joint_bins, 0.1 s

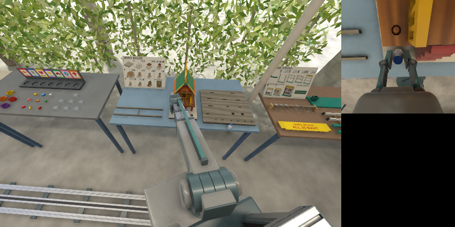R joints 10 74 67 67 -4 -59 15, 666 -124 34, 24 -10 -97, -40 -92 0, 28. Torso joints 707. Base. Camera 25 144 909, 58 -21 -79, -34 -94 0

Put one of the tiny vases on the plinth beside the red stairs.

128 127 128 128 128 129 128 67 128 128 128 128
